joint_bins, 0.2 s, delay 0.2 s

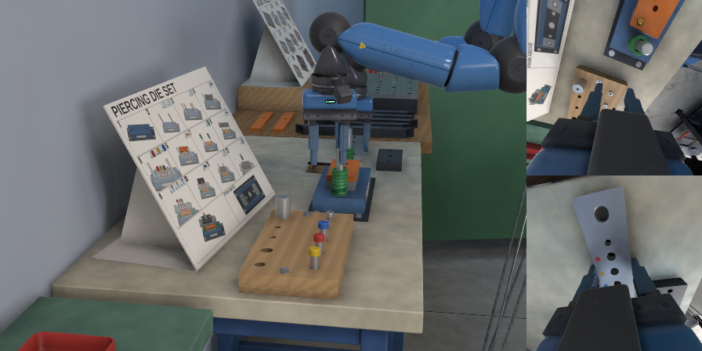R joints 26 7 79 0 -87 70, 438 -388 15, 0 0 -100, -100 10 0, 58. L joints -7 15 91 0 -105 -80, 520 159 132, 0 1 -100, -100 -5 0, 42. Torso joints 835. Base. Camera 579 1573 513, 4 -96 -28, -100 -4 -1

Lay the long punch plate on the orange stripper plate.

125 124 151 128 109 121 130 129 127 130 128 128 127 113 128 128 128 128
